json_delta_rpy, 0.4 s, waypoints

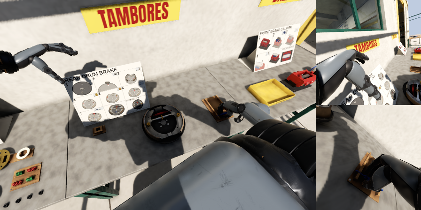R 285 -615 33, 7 -1 -100, 99 -16 7, 20, tips 17 29 124, 25 66 125, 6 66 125, -13 41 67. L 639 36 419, -12 -62 -78, -60 67 -44, 96, tips 17 13 122, 29 -106 123, 6 -107 125, -18 -107 121. Camera 113 -38 733, 51 -31 -81, -52 -85 0

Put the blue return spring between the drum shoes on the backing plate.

{"right": {"position": {"x": -0.1, "y": -0.1, "z": -0.1}, "grip": 0.06, "thumb": {"thumb_x": 0.0, "thumb_y": 7.6, "thumb_z": 0.0}, "index": {"index_x": -0.3, "index_y": -7.6, "index_z": 0.0}, "middle": {"middle_x": 0.0, "middle_y": -8.4, "middle_z": 0.0}, "ring": {"ring_x": 0.0, "ring_y": 0.0, "ring_z": 0.1}}, "left": {"position": {"x": -0.1, "y": -0.1, "z": 0.1}, "thumb": {"thumb_x": -0.1, "thumb_y": -0.1, "thumb_z": 0.0}, "index": {"index_x": 0.0, "index_y": 0.1, "index_z": 0.0}}}
